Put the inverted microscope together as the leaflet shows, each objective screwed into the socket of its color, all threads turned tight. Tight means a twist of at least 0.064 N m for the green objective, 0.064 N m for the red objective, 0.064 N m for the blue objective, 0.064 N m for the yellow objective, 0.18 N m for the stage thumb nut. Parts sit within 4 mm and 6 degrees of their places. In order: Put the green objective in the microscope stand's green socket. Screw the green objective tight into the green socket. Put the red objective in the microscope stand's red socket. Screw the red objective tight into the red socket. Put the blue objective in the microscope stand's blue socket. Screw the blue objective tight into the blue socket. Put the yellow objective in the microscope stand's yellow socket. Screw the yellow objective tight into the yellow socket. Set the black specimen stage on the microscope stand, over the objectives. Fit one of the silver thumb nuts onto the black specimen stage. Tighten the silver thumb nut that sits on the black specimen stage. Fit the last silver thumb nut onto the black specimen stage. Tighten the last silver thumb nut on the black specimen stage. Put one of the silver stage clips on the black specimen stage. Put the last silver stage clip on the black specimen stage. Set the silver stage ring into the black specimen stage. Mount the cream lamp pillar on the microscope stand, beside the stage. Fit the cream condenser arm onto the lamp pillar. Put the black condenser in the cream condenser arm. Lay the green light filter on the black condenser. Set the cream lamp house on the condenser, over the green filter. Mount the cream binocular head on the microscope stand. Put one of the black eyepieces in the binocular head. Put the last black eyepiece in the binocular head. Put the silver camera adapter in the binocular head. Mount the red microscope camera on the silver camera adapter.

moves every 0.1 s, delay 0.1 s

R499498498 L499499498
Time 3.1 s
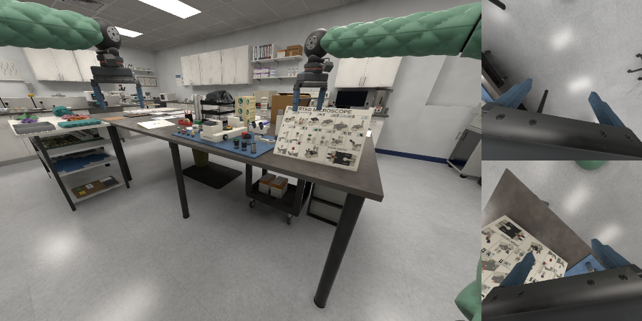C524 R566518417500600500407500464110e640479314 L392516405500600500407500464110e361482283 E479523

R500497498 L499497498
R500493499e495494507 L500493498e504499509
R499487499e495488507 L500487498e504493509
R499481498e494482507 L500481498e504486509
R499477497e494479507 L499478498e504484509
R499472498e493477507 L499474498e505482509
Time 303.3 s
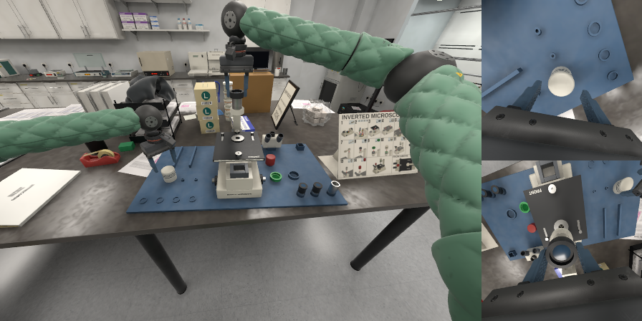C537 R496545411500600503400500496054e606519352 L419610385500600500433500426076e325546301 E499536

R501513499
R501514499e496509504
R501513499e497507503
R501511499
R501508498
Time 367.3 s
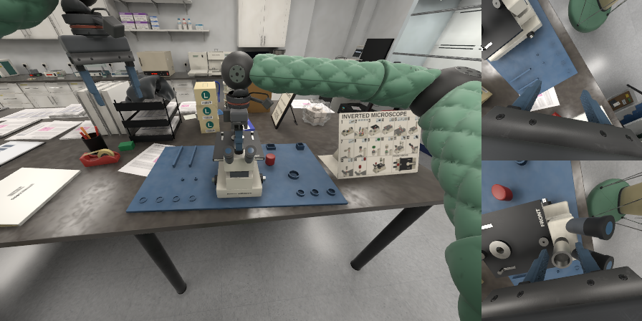C537 R498571366500600500505500400053e622525347 L423532356500600500433500426076e324520292 E499536

R502480499e497491499
R505477503500500500515
R511477511
R519486520
R527499529
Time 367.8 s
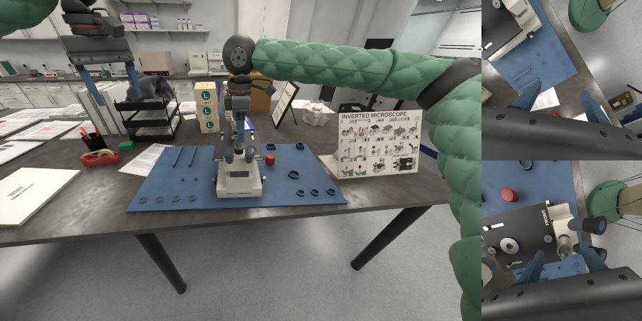C537 R501561370500600500505500400068e625521345 L423532356500600500433500426076e324520292 E499536

R532514534
R533525536e516521496
R532532535e513521497
R531535535e512524498 L500498498
R530539534e512526498
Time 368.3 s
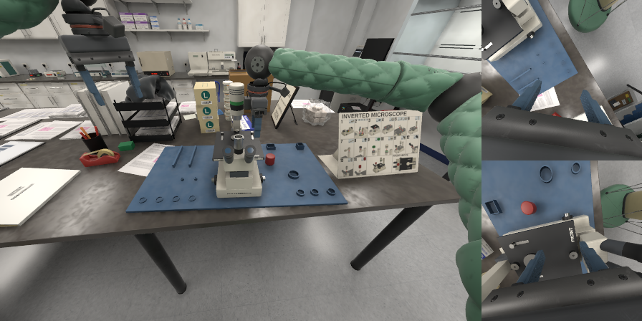C537 R515571387500600499505499400068e632528342 L423532356500600500433500426076e324520291 E499536

R529540532e509526499
R528544530e508526499
R526547527e504526501
R523546525
R520544521
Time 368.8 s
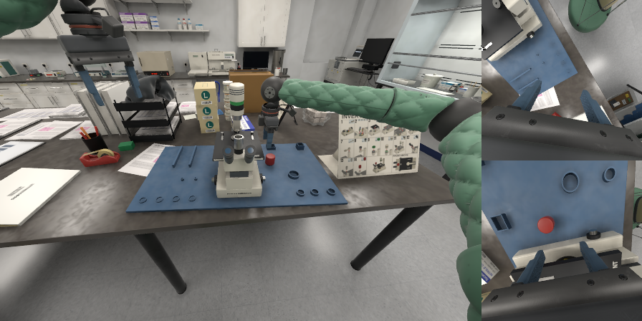C537 R530594404500600499505499400068e639541339 L423532355500600500433500426076e324520291 E499536

R515535516
R511526511
R507514506
hold
R501500499
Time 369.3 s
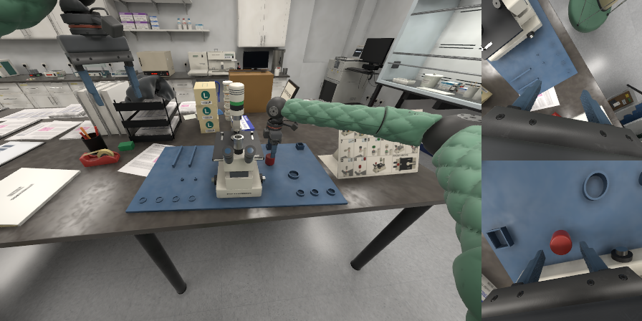C537 R537612412500600499505499400068e641550339 L423532355500600500433500426076e323520291 E499536

hold
hold
R501501499
R501505499e496502503
R501511499
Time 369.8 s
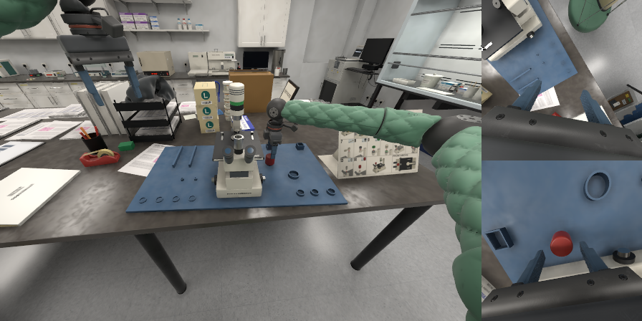C537 R537613412500600500505500400068e641550339 L423532355500600500433500426076e323520291 E499536

R500514499
R500517499
R501516500
R501514499
R501509499500500500460
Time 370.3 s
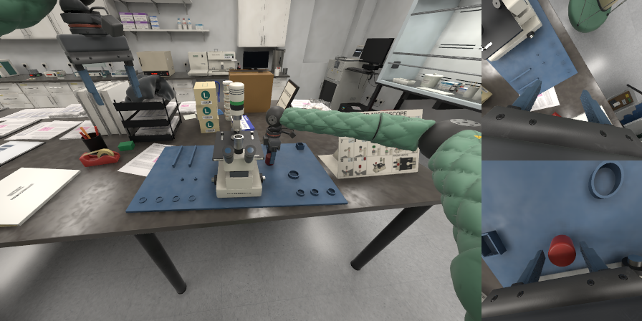C537 R537621413500600500505500400068e640554339 L423531355500600500433500426076e324520291 E499536

R500503499501500500460
R500500499501500500460
hold
hold
R501498499
hold
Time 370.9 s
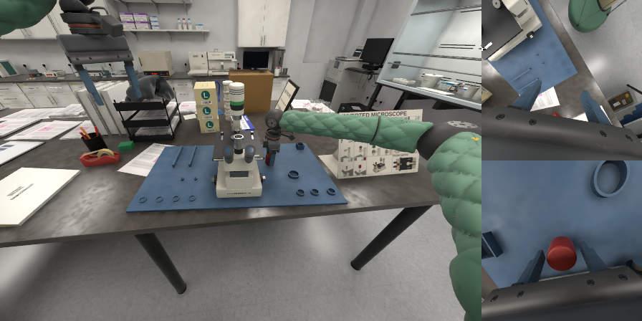C537 R537623412500600500505500400068e640555340 L423531355500600500433500426076e324520291 E499536

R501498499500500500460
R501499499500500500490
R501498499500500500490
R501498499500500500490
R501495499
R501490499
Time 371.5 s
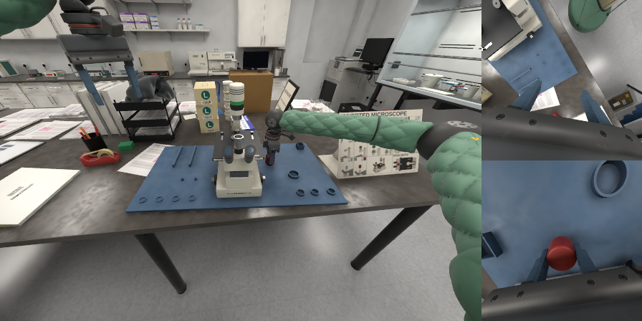C537 R537622412500600500505500400047e640555340 L423531355500600500433500426076e324520291 E499536

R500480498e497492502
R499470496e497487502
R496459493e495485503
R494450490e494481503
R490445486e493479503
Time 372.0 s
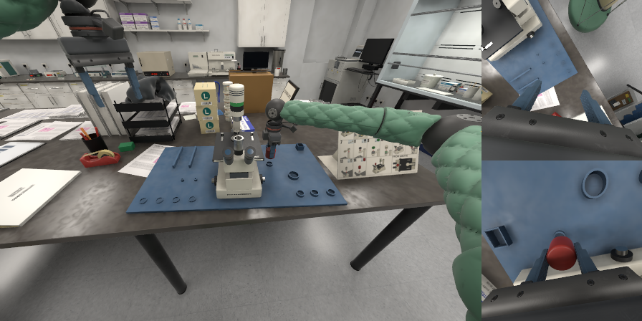C537 R535609411500600500505500400048e640550339 L423532355500600500433500426076e323520291 E499536

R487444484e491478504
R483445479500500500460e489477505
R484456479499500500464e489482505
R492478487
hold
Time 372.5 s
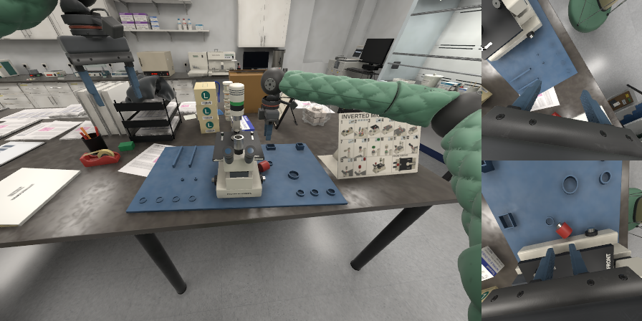C537 R528583402500600500505500400018e638536340 L423532355500600500433500426076e324520291 E499536

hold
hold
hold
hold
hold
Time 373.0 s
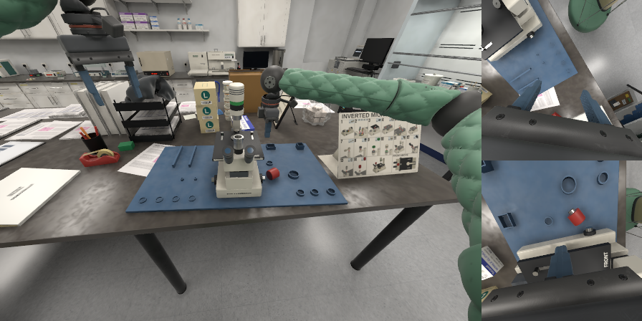C537 R528583402500600500505500400000e638536339 L423532355500600500433500426076e323520291 E499536

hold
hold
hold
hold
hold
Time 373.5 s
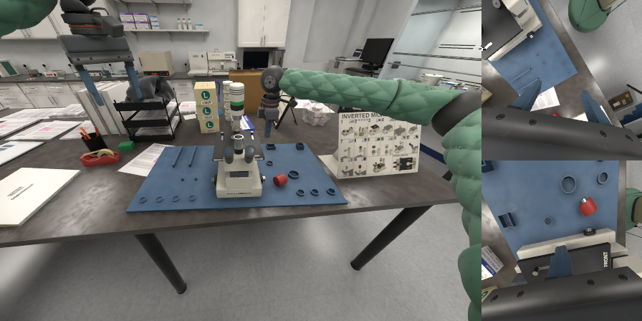C537 R528583402500600500505500400000e638536340 L423532355500600500433500426076e324520291 E499536

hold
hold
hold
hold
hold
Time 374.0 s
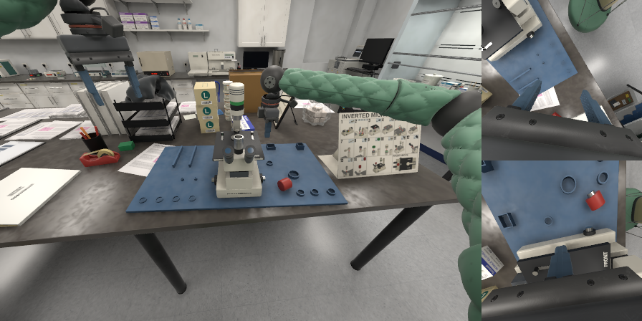C537 R528583402500600500505500400000e638536340 L423532355500600500433500426076e324520291 E499536

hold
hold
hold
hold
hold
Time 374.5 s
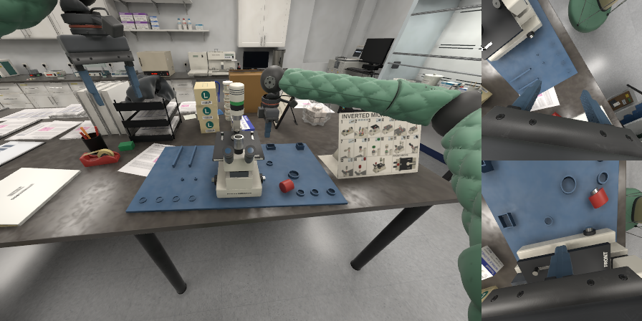C537 R528583402500600500505500400000e638536340 L423532355500600500433500426076e324520291 E499536

R503502495500499500540
R506506490501497499540
R510512482502494498540
R514518474502491496540
R517525466502488495536
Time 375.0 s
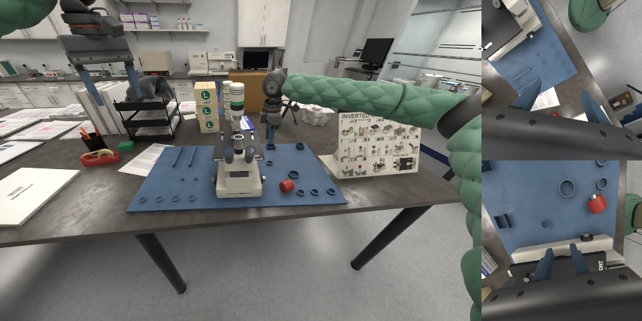C537 R530587397503600501511501401043e641537338 L423532355500600500433500426076e324520291 E499536

R520529461502486495500e518511487
R521532458502485494500e519511486
R521531459501485494500e517513487
R520529462501486494500e515513488
R517525467501488494500e513511490
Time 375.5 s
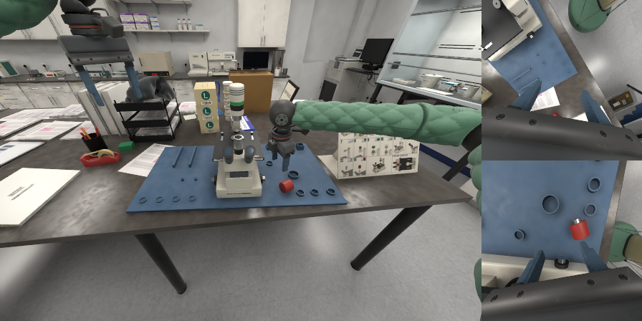C537 R540604376512599507537502407068e651543330 L423532356500600500433500426076e323520291 E499536

R513518474500492496500e506508494
R509512482500495497500
R505506491500497498500
hold
hold
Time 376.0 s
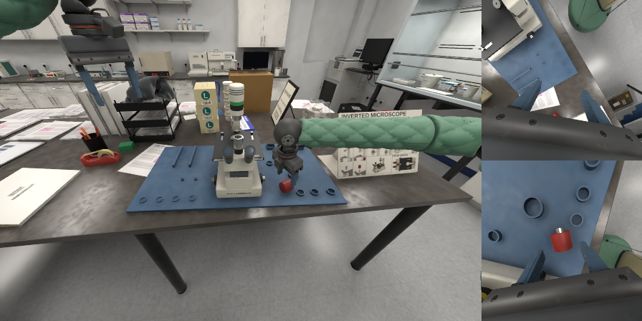C537 R545611367517598509547500412068e656546325 L423532356500600500433500426076e323520292 E499536

R500498499
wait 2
R501501499
R501504499
R502508500
R503512501500500501500
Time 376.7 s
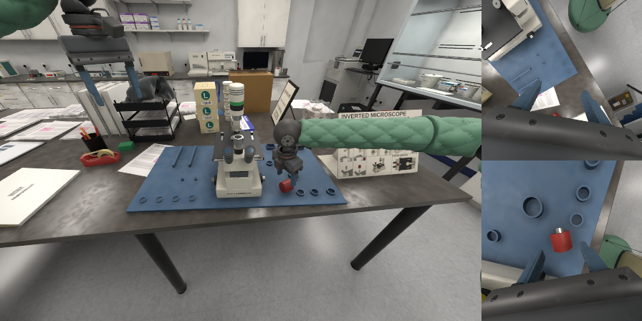C537 R545612367517598509547500412068e656546326 L423532356500600500433500426076e323520292 E499536

R504517501
R505519500
R504518500
R503516501
R503512500
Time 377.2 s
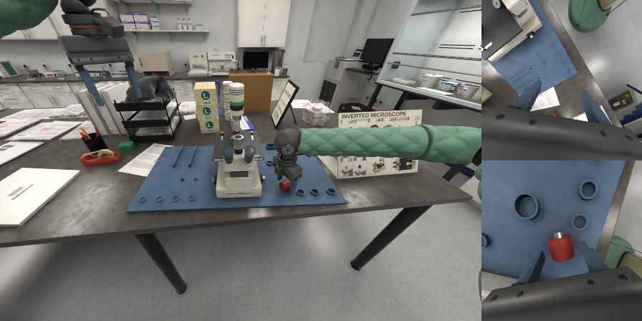C537 R547621368517598509547500412068e657551325 L423532356500600500433500426076e323520292 E499536

R502507500500500500460
R501502500500500500460
R501500499500500500460
R501499499500500500460
R501498499500500500490
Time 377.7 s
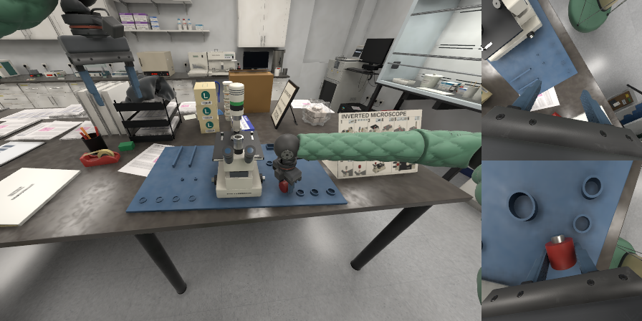C537 R547626368517598509547500412047e657553325 L423532356500600500433500426076e323520292 E499536

R501495499500500500490e498497502
R501490499500500500490e500495501
R501481499500501501500e499492500
R501472499500501503500
R500465498499501507500
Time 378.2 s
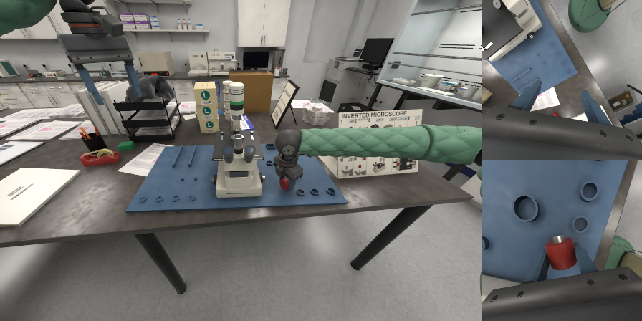C537 R548620368516598509547500412047e657550324 L423531356500600500433500426076e323520292 E499536

R497459499497502513500
R493457499496503519500
R491454499494504524500e520499477
R490454499493505526500e519501477
R489452500493505527500e516503479 L501499499
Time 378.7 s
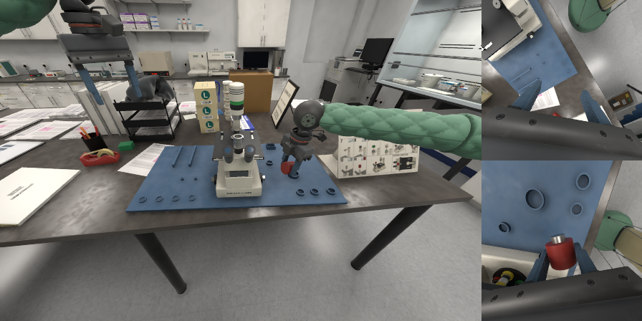C537 R544596368480598501539509408047e668547312 L423531356500600500433500426076e323520292 E499536

R488452499492504527500
R488449500492504528500
R489451499491504527500
R488451499491504528500e507509489
R482455499490504527500
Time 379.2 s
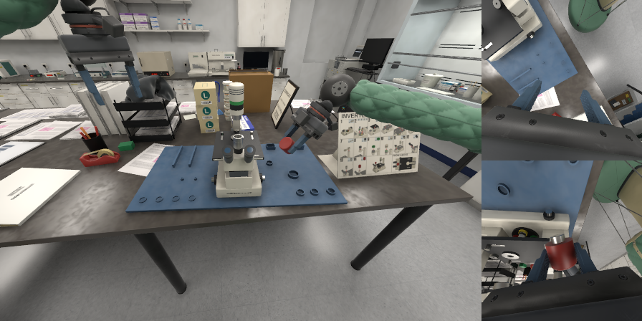C537 R537570368436576491527511404047e674550302 L423531356500600500433500426076e323520292 E499536

R474460499490503527500
R464467499490503527500
R457472499490502527500e489523518
R453478498490502525500e482526525
R452482498490501522500e478530529
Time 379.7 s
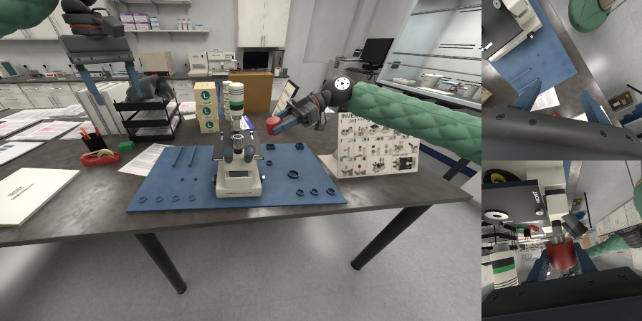C537 R518554368408536484519504402047e671560307 L423532356500600500433500426076e323520292 E499536

R455489496493501517500e476537529
R460494496495501512500e472541529
R467500495497500507500e474536525
R472502495e479520521
R479503495
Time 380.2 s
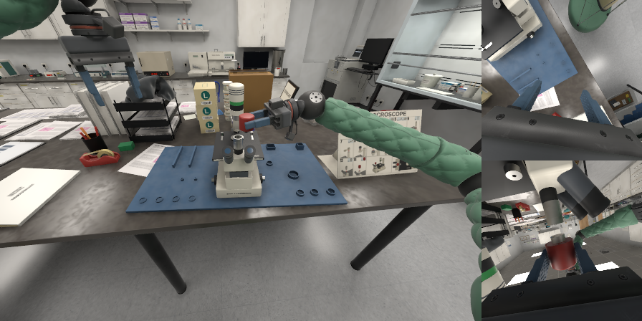C537 R500552367403517482518499402047e662573318 L423532356500600500433500426076e323520291 E499536

R487502497
R494500498
hold
hold
hold
R501500499
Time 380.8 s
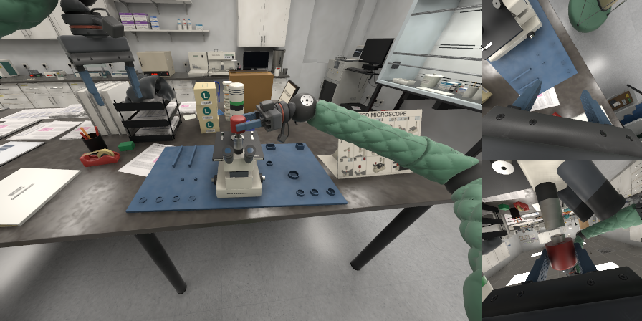C537 R495553366403517482518499402047e658575322 L423532356500600500433500426076e323520292 E499536

R501502499
R501503499
R500505499
R500506498
R501507498
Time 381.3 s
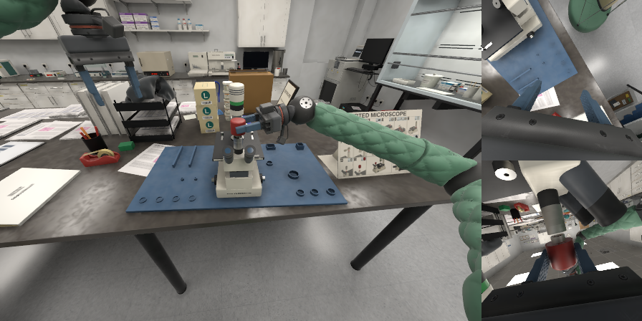C537 R495555366403517482518499402047e658576322 L423532356500600500433500426076e323520292 E499536

R501507499
R501505499
R501503499
R501501499
hold
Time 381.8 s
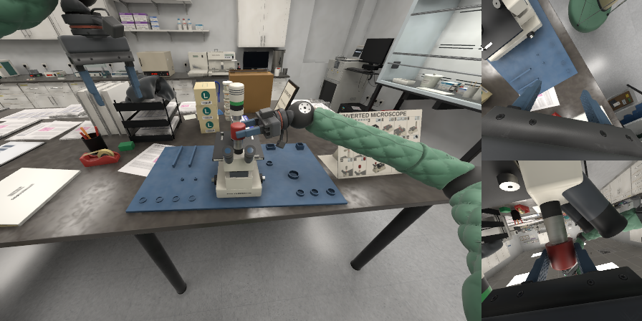C537 R495558366403517482518500402047e658579321 L423532356500600500433500426076e323520292 E499536

hold
R500500499501500500522
hold
hold
hold
R501498498
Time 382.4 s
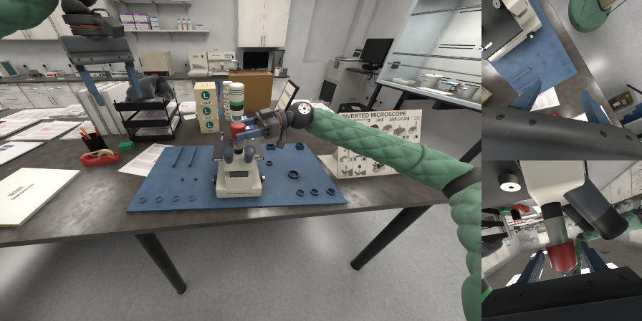C537 R495559366403517482518500402069e658579321 L423532356500600500433500426076e323520292 E499536

hold
R503498499
R506498500
R512497501e505500495
R520495502
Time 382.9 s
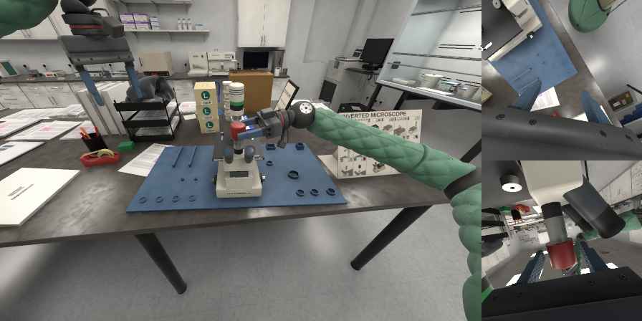C537 R496558366403517482518500402069e658579321 L423532356500600500433500426076e323520292 E499536

R528493503
R535492504
R540490504e517499479
R544488503e518495477
R547484502e520497474
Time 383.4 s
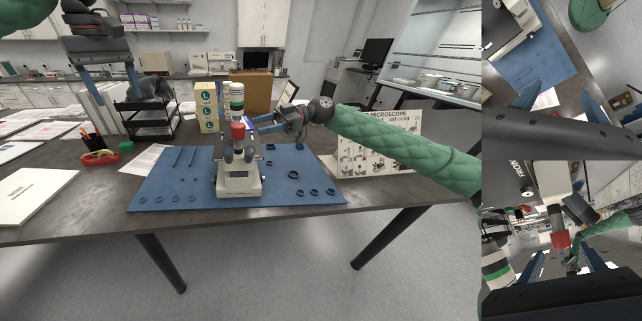C537 R516554369403517483518501402069e669577308 L423532356500600500433500426076e323520292 E499536

R550483502e516506475
R548483501e514506477
R544484501
R536486500500500500500
R525490500
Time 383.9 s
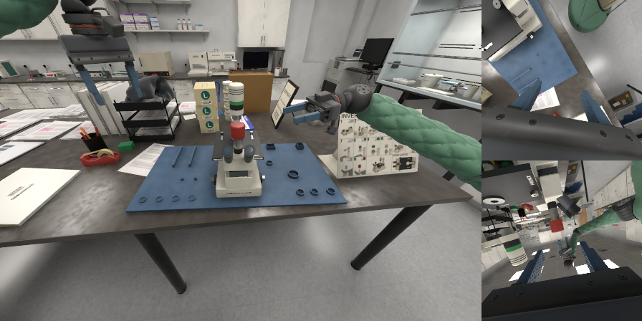C537 R540546370403517483517501402069e677576294 L423531356500600500433500426076e323520292 E499536

R515494499
hold
hold
hold
hold
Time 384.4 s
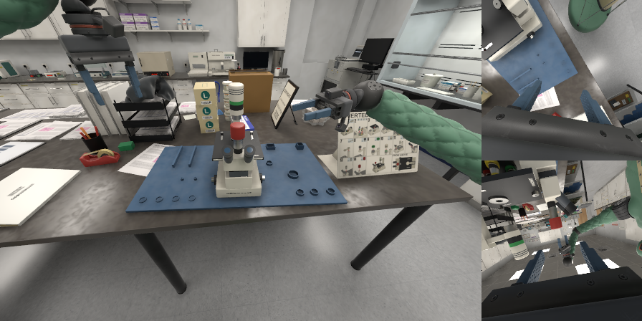C537 R544545370403517483518500402069e679575292 L423531356500600500433500426076e323520292 E499536

hold
R498498498
hold
hold
hold
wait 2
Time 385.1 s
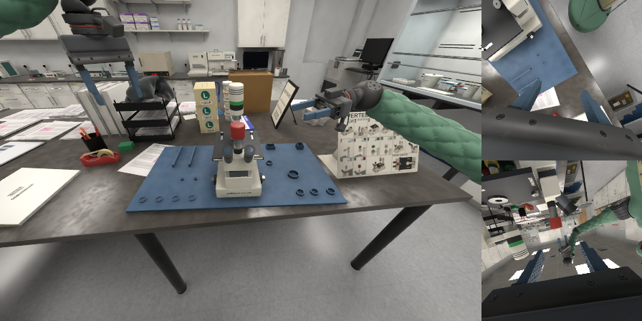C537 R543545370403517483518500402069e678575292 L423531356500600500433500426076e323520292 E499536

hold
hold
hold
hold
hold
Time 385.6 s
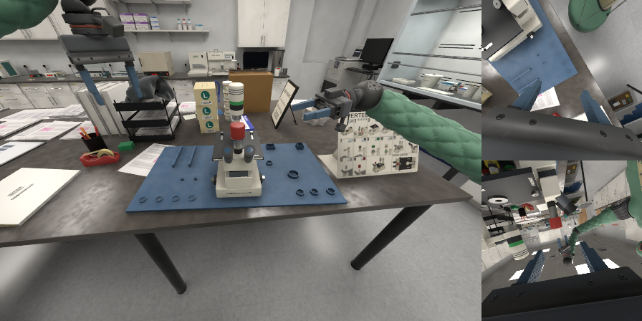C537 R543545370403517483518500402069e678575292 L423531356500600500433500426076e323520292 E499536

done
